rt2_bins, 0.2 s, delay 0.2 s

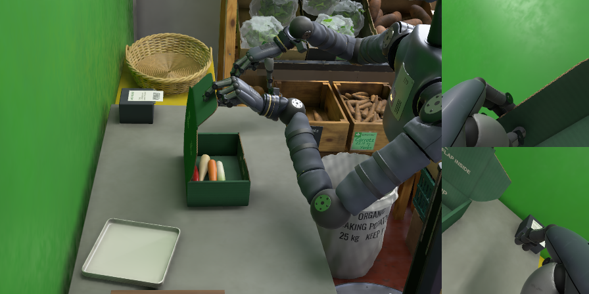R 488 -302 183, 21 4 -98, 96 20 21, 96, tips 15 -12 123, 23 106 124, 6 107 126, -10 40 66, -21 39 60. L 606 11 267, 92 13 -36, -36 -6 -93, 0, tips 15 -43 122, 24 -56 125, 6 -56 125, -10 -40 62, -21 -40 56. Base. Camera 545 1364 954, 1 -85 -52, -100 -5 5

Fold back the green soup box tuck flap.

0 128 128 128 128 128 128 0 128 128 128 128 128 128 128 128 128 128 128 128 128 128 128 131 128 118 131 105 128 255 128 128 128 128 128 128 128 128 128 128 128 127 128 127 127 128 128 128
